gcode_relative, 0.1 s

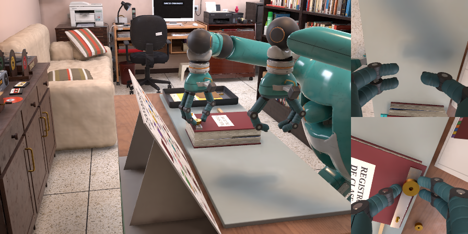R 574 3 95, 0 0 -100, 97 26 0, 26, tips 0 -22 145, 12 20 146, -12 22 146. L 469 268 146, -1 1 -100, 100 -10 -1, 30, tips 0 24 129, 12 -23 131, -12 -23 130. Base. Camera 932 1011 488, -26 -90 -34, -96 27 0

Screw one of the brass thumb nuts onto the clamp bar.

T1 G91 G1 X0.1 Y-0.5 Z-0.3 A0.1 B-0.1 C11.9 S29.4
T1 M100 (thumb) 0.0 -1.4 0.0
T1 M100 (index) 0.0 1.3 0.1
